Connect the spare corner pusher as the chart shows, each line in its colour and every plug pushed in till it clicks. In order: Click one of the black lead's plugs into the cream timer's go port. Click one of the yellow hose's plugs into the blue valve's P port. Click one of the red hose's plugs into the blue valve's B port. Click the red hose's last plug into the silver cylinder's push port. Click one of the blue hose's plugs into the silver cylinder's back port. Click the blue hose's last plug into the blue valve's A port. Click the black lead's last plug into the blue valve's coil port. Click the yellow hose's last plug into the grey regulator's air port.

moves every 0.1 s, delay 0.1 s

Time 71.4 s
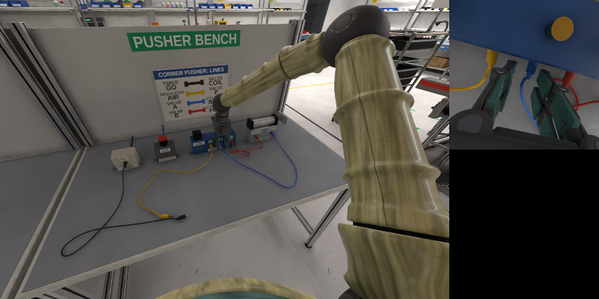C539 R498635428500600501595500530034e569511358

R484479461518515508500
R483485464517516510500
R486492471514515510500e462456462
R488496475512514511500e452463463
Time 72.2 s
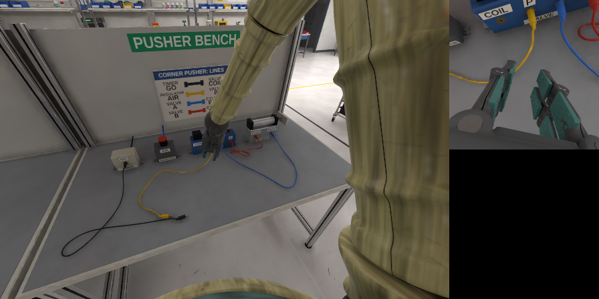C539 R484625396484591537594526478034e536473323

R476500447491529514500
R475501447490529514500
R473502446489529514500
R474504447489528513500
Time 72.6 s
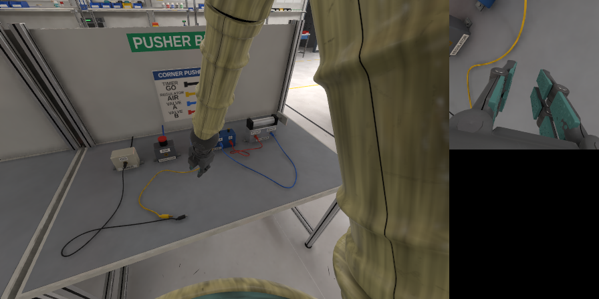C539 R473624373479592534567539437034e517466306

R476506448486528509500
R476507449482528505500e501499498
R477508453479526498500e503503509
R481510458478523491500e497508516
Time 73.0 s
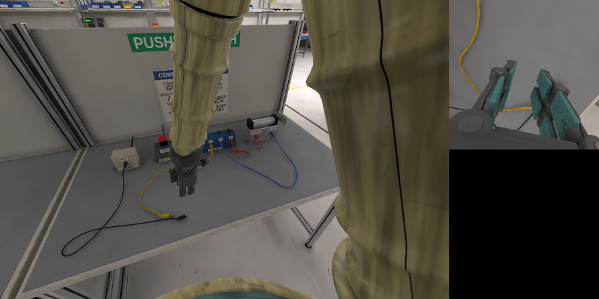C539 R463627351482596523529527408034e511464297

R482512463481517489500e489511515
R484513468486511491500
R488514476492506494500
R493513487496502498500
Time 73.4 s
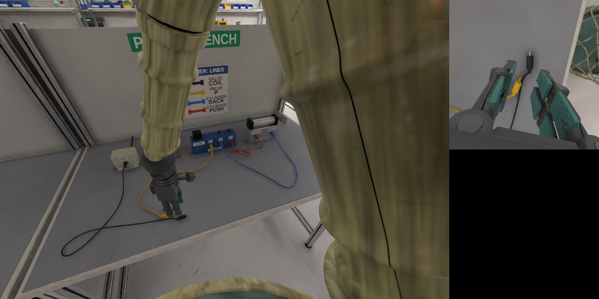C539 R456632335499600502508502400034e505468301

R497509494
hold
hold
hold
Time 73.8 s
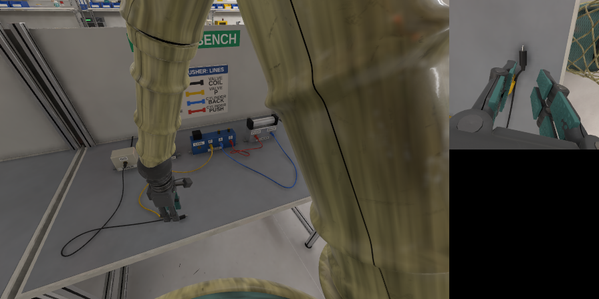C539 R455636333500600500507500400034e501471302

R502508504500500500497e499505510
R504517507e498511520
R504521506e497514522
R502520504e496514519
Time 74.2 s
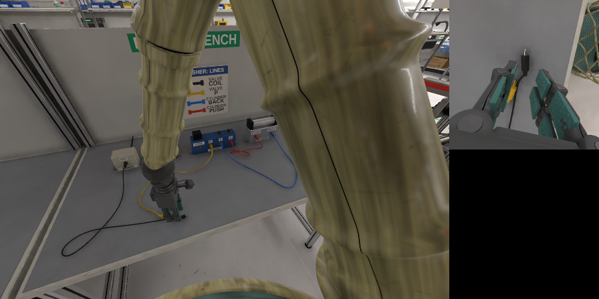C539 R456641335500600500507500400031e500473307

R501517501e495512515
R500513500e495509510
R499507500e496505504
Re498502501
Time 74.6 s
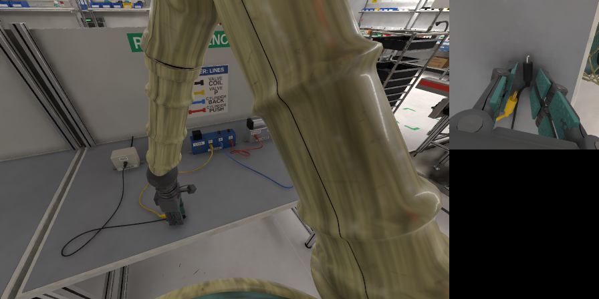C539 R456647336500600500507500400031e499478314

R500501500500501500490
R500501500500501500490
R500501500500500500490
R500500499500500500480
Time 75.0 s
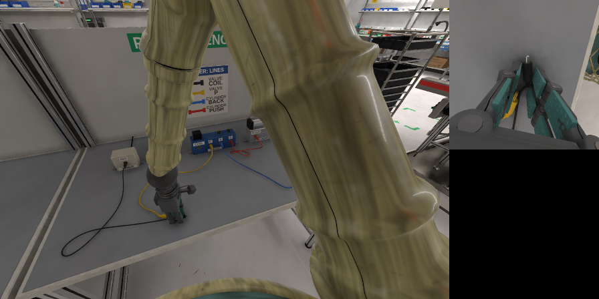C539 R456647336500600500506500400021e498479314

hold
hold
hold
R500500500
hold
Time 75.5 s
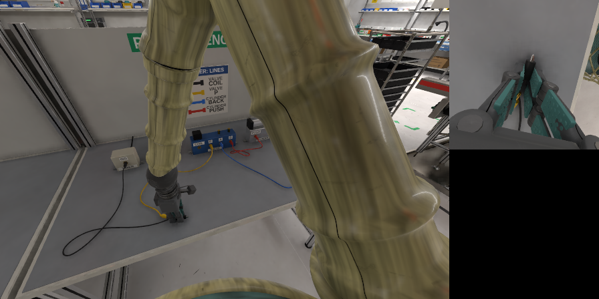C539 R456648336500600500506500400012e498479314

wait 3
R501501500
hold
hold
R501485504501498501500
R503469509503495503500
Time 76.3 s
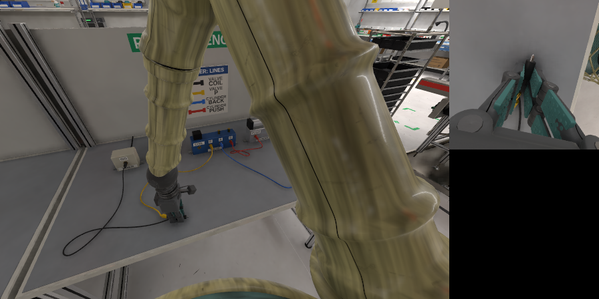C539 R456648336500600500506500400012e498479314

R506463519509487508500e533475484
R507467530516478512500e528476478
R508474537521473511500e510481471
R509481539522472507500
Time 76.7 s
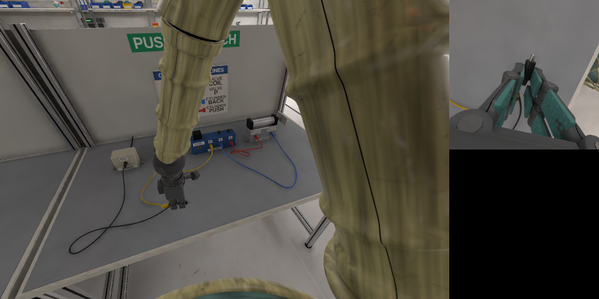C539 R458634344488599512525515404012e510469307

R511486543519470499500
R513489549516468492500
R514494553513467488500
R514498553512467487500
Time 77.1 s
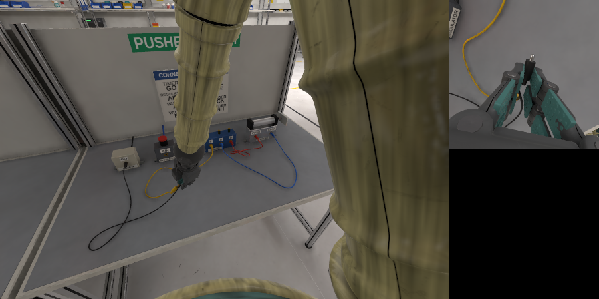C539 R464627363477592530564538433012e512466302

R513501553512467486500e526513537
R512503550510469486500e534517542
R510505538505476488500e546520545
R507505525500484491500e548522542
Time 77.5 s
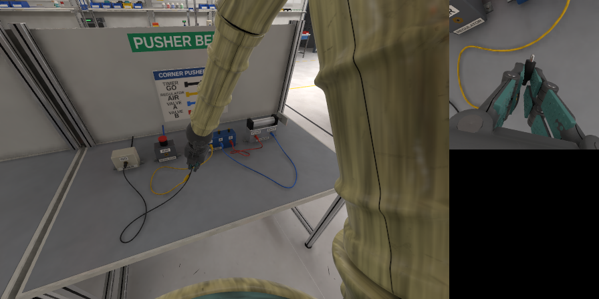C539 R470627386479592534594529479012e527472320

R505503519498488492500e541523535
R503503517497488492500e536524532
R503505519495487491500e536530534
R505508524491484489500e541545543
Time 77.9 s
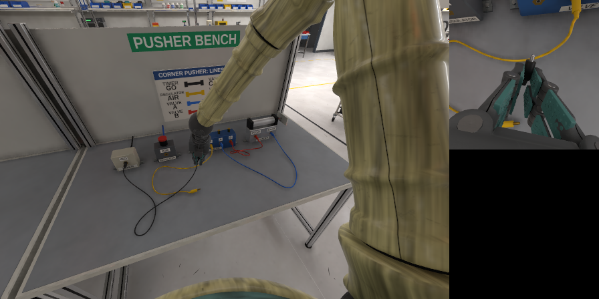C539 R472629395485595527599515501012e546482337

R506512529486481488500e535555547
R505515531485482490500e513550539
R500517530488486492500e496542530
R497514524494492495500
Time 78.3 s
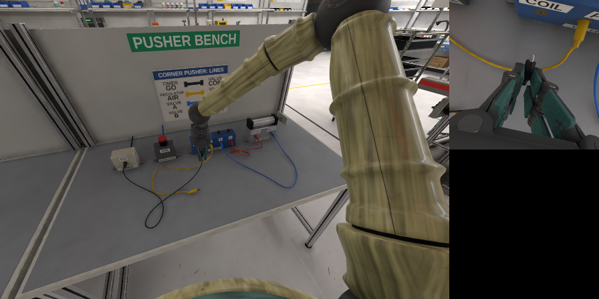C539 R474634407496600506597502525012e558503354

R496510518
R498505510
hold
R499500499500500500500
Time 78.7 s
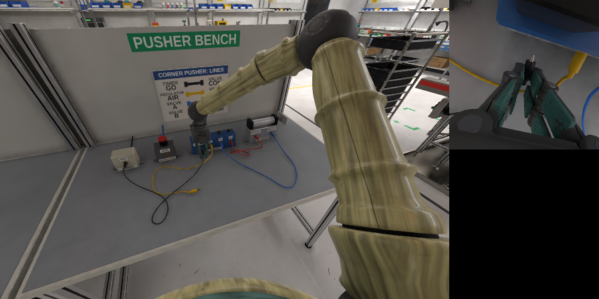C539 R473639415500600500595500532012e555512360

hold
hold
R497499503
R494498506
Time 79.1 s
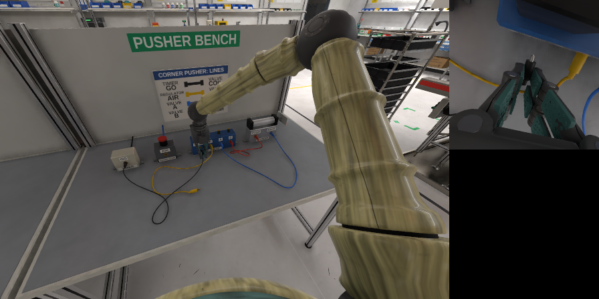C539 R473639415500600500595500532012e555512361

R495499507
R497500506
R498499505
R498499505
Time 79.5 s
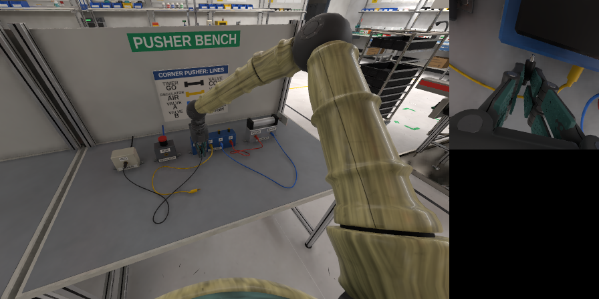C539 R471639418500600500595500532012e554514361

R498499506
R498500506501500500500
R498499505
hold
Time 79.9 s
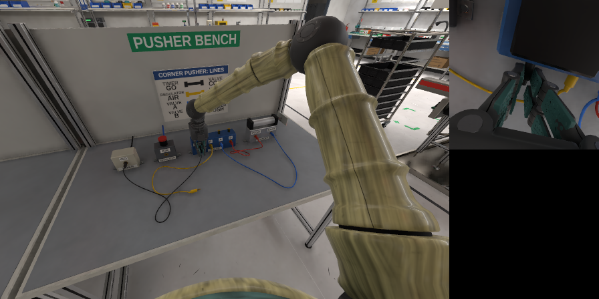C539 R470639420500600500595500532012e552515362

hold
R499499505
R498499508502500501500
R497499510
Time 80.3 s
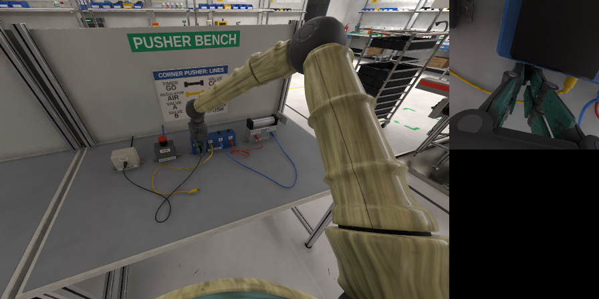C539 R470639421501600500595500532012e552515362

R496499511503500501500e500503501
hold
hold
hold
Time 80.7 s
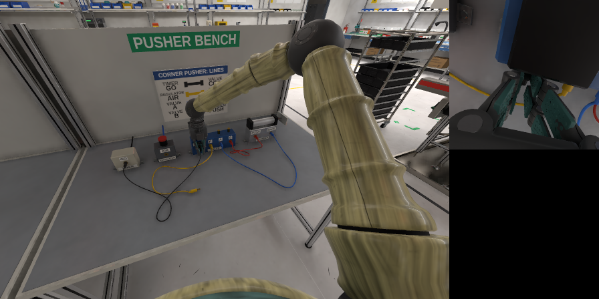C539 R469639422501600500595499532012e551516363

R499499505501500501500
R500499501500500500500
R501499499
R501499498
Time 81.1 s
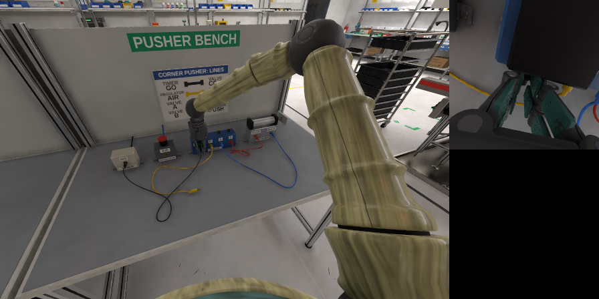C539 R470639422501600500595500532012e552516363

hold
hold
R500499499
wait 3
R500499500
hold
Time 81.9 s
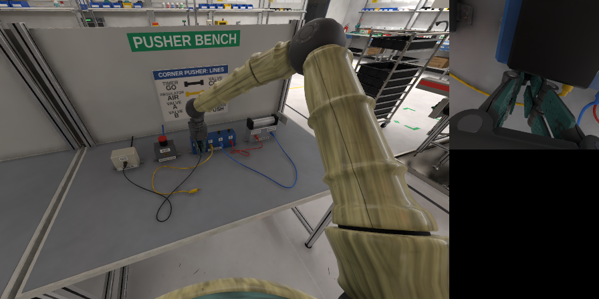C539 R470639422500600500595500532012e552516363

hold
hold
R500500499500500500519
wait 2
R500499500
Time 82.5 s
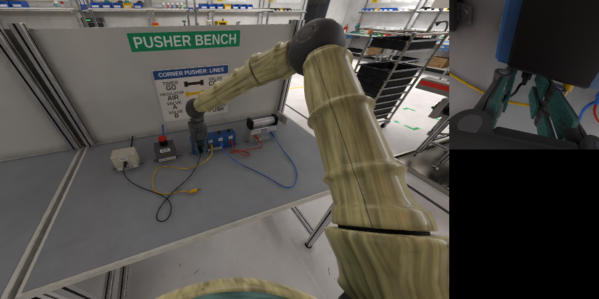C539 R470639422500600500595500532032e552516363

hold
hold
R500498498500500500504
R501486490501501501500
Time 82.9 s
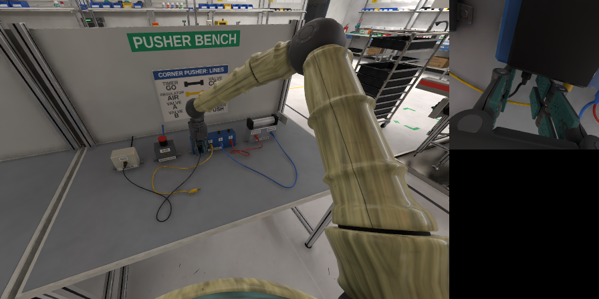C539 R470638422500600500595500532031e552516363

R502474480503504502500
R500471473510513506500
R497478471516521511500e498446461
R496486474515522513500
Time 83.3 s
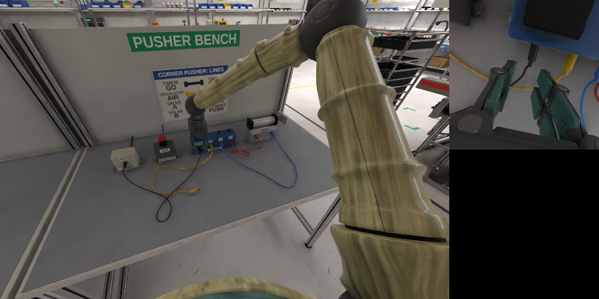C539 R470630414496600508597502523035e554503355

R496492477512520513500
R496495480510519512500e458458457
R495495473505523513500e451463454
R494495463499529515500
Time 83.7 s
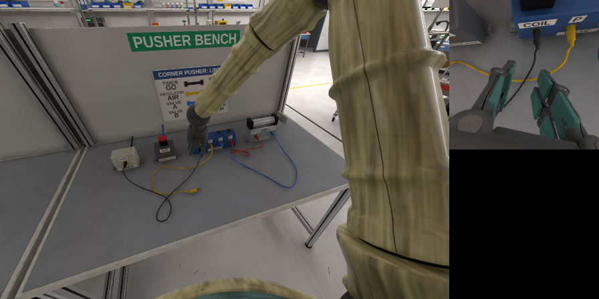C539 R469625404484594531598519493035e542482336

R494498459494533515500
R494501458491534514500
R495504460487533510500
R495505462482531505500e513499505
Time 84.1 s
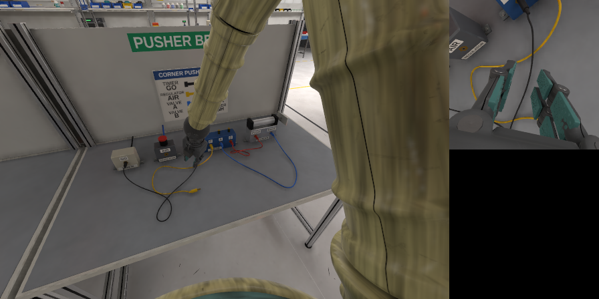C539 R467624387479591535577537448035e521471316

R495508465479529500500e522506520
R496510469478527495500e517512526
R496513472480523492500e504515523
R496515475483518492500e492515518
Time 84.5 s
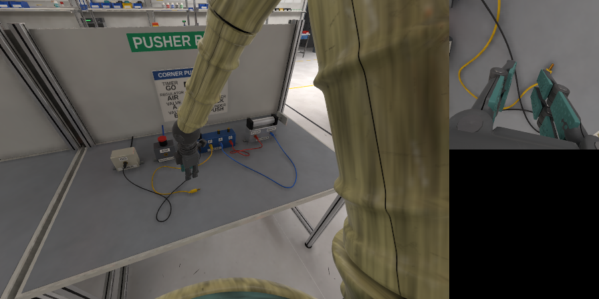C539 R464628372490598516544519412035e524472319

R497517482489511495500e489513513
R498516490495505498500e490510509
R499510495499502499500e494506505
Re498502503
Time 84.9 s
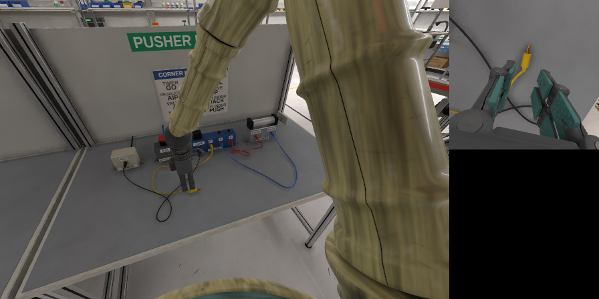C539 R464635364500600500527500404035e520477325

hold
R500500500
R500501500500500500497
R500507502500500500497
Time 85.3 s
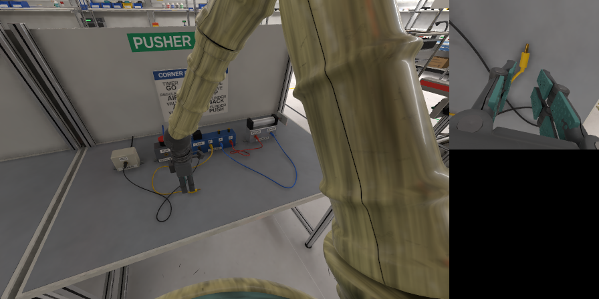C539 R463636363500600500526500404035e519478325

R501514505
R501519505
R500521503
R500518501500501500500
